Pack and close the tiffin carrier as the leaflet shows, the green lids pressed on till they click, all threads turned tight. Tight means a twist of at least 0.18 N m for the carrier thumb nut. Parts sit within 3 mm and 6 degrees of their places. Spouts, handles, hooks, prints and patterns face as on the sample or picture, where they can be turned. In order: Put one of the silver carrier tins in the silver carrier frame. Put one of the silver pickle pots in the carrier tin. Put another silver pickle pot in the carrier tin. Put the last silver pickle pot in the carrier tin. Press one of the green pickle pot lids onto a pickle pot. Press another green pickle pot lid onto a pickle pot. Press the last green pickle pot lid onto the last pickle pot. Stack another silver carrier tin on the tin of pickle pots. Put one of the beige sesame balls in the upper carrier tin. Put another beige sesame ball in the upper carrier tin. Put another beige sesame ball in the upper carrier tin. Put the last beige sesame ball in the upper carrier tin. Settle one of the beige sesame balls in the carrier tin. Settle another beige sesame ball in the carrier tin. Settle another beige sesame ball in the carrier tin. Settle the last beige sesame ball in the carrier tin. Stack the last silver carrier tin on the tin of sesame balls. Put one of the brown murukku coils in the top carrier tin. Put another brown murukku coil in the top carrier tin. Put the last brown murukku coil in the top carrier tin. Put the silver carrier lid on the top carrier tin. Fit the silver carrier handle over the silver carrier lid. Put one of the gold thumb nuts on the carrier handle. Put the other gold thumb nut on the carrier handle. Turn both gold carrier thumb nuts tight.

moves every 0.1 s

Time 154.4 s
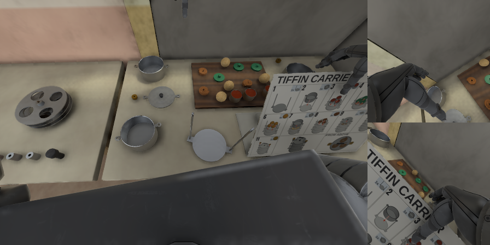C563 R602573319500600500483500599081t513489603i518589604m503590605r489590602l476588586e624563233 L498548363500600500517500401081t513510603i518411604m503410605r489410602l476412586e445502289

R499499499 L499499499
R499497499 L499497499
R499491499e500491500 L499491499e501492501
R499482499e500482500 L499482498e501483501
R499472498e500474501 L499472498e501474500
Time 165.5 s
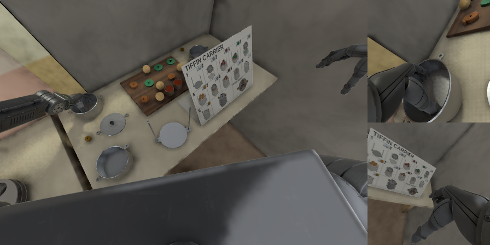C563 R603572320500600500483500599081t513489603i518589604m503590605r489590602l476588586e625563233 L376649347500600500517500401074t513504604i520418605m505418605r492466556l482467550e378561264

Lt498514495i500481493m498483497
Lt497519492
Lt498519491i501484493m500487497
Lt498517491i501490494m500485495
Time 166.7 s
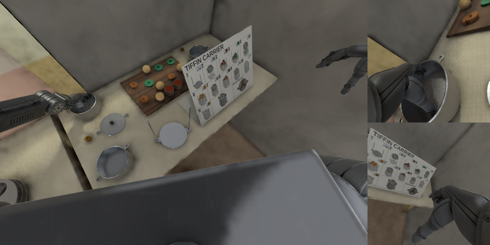C563 R603572319500600500483500599081t513489603i518589604m503590605r489590602l476588586e625563233 L376649347500600500517500401081t502506603i518401598m503400604r492466556l482467550e378561263

L510480496500501500500
L523468491500502500500
L537460485500503500500e489481478
L549454482500504500500e489480476
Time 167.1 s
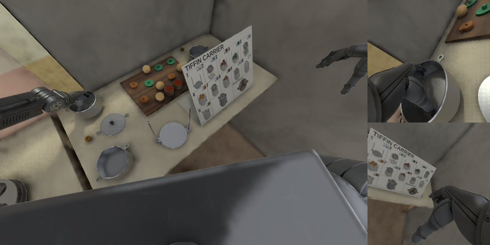C563 R603572319500600500483500599081t513489603i518589604m503590605r489590602l476588586e625563233 L382642345500600500515500401081t502506603i518401598m503400604r492466556l482467550e376558259

L556452480500505500500e491480479
L558451479500505500500
L559450479500505499500
L559450478500505499500
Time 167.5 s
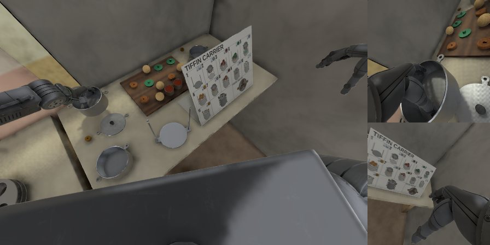C563 R603572320500600500483500599081t513489603i518589604m503590605r489590602l476588586e625563233 L398627340500600500511500401081t502506603i518400598m503400604r492466556l482467550e373552253

L560449478500506499500
L560449478500506500500
L560450478499506500500
L561453477499505500500
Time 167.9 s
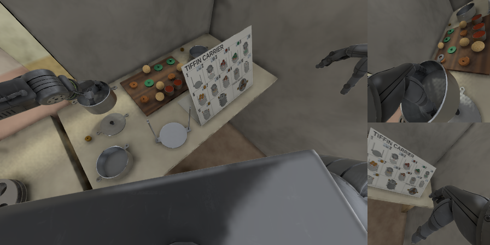C563 R603572320500600500483500599081t513489603i518589604m503590605r489590602l476588586e625563233 L416612333500600501505501400081t502506603i518400598m503400604r492466556l482467550e372549251

L562455477499505500500e506481517
L565460475500506500500e510479524
L567464475500506500500
L569469474500506499500
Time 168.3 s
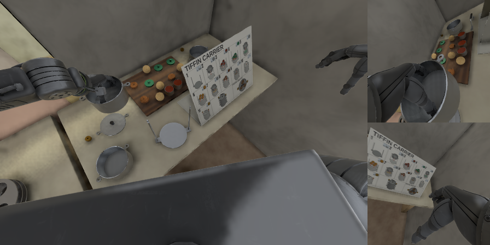C563 R603573320500600500483500599081t513489603i518589604m503590605r489590602l476588586e625563233 L435600327500600501500501400081t502506603i518400598m503400604r492466556l482467550e375544258

L571473473499505499500e527475545
L572476473499505499500e535465549
L572478473499505500500e546451550
L572478473500505500500e557438546
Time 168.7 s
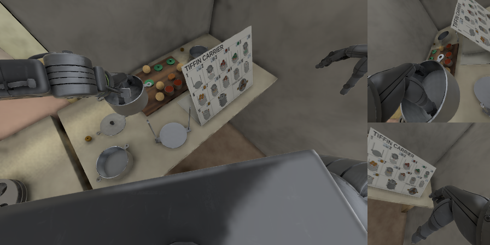C563 R603573320500600500483500599081t513489603i518589604m503590605r489590602l476588586e625563233 L457592319500600500495500400081t502506603i518400598m503400604r492466556l482467550e384534271

L571481473500505500500e567433541
L570490473500505500500e575439537
L566504474500505500500e578455536
L551526479e568483537
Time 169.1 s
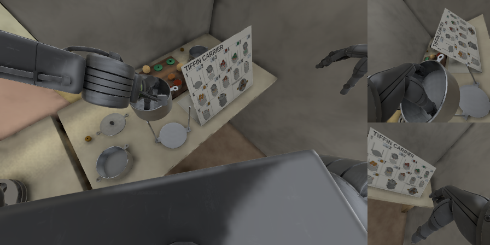C563 R602573320500600500483500599081t513489603i518589604m503590605r489590602l476588586e624563233 L478588311500600501490501401081t502506603i518400598m503400604r492466556l482467550e405516284

L534543486500503500500e552509536
L518545492e533522530
L507537495e519523521
L502523497
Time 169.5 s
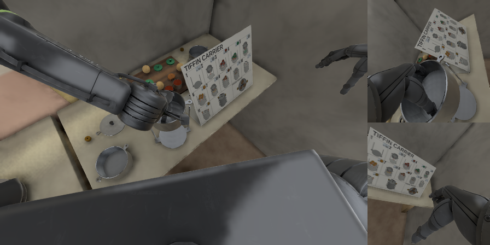C563 R602573320500600500483500599081t513489603i518589604m503590605r489590602l476588586e624563233 L487600308500600500487500401081t502506603i518400598m503400604r492466556l482467550e418519293

L500514497
L500507498
hold
L499501499
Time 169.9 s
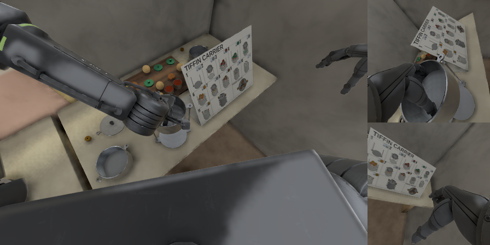C563 R602572320500600500483500599081t513489603i518589604m503590605r489590602l476588586e624563233 L487604308500600500487500401081t502506603i518400598m503400604r492466556l482467550e419521295

L499501499
L499500499
hold
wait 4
L498499498
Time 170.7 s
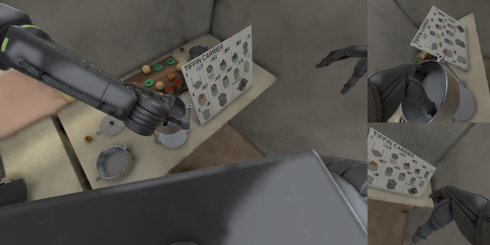C563 R602572320500600500483500599081t513489603i518589604m503590605r489590602l476588586e624563233 L487604308500600500487500401081t502506603i518400598m503400604r492466556l482467550e419522295

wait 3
L499499499
hold
hold
L500500500500498500500e505497501
L500501500500497500500e510494501
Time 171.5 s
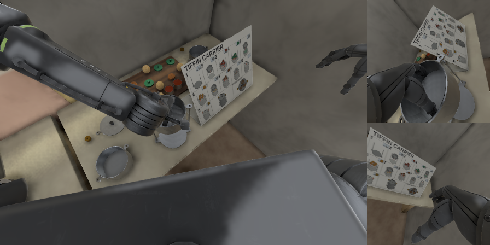C563 R602572320500600500483500599081t513489603i518589604m503590605r489590602l476588586e624563233 L487604308500600500487500401081t502506603i518400598m503400604r492466556l482467550e419522295

L501501501500496500500e514491501
L501502502500495501500e516490501
L502501502501495501500
L501502502501495501500
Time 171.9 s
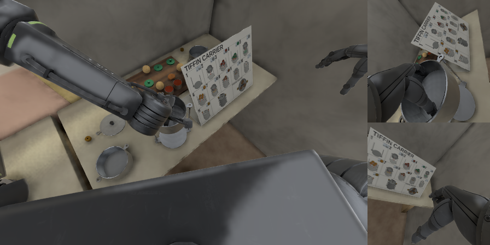C563 R602573320500600500483500599081t513489603i518589604m503590605r489590602l476588586e624563233 L487605309499600500492500400081t502506603i518400598m503400604r492466556l482467550e423519296

L501503501501496501500
L500505501500496501500
L500507500
L500509499
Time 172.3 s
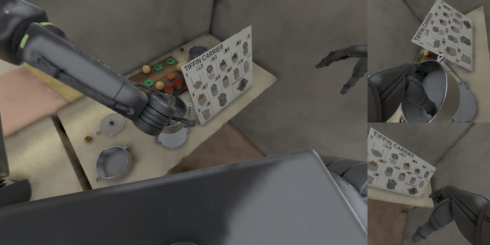C563 R602573320500600500483500599081t513489603i518589604m503590605r489590602l476588586e624563233 L488607309498600500496500400081t502506603i518400598m503400604r492466556l482467550e426520297

L500510499
L500510499
L499510499
L499511499
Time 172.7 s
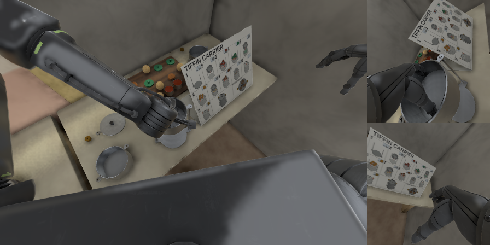C563 R602573320500600500483500599081t513489603i518589604m503590605r489590602l476588586e624563233 L488610309498600500497500400081t502506603i518400598m503400604r492466556l482467550e427523298

L499510499
L499510499e505506504
hold
hold
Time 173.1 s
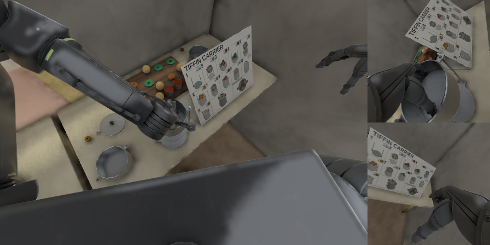C563 R602573320500600500483500599081t513489603i518589604m503590605r489590602l476588586e624563233 L488614309498600500497500400081t502506603i518400598m503400604r492466556l482467550e428525300

L499501498
hold
hold
hold
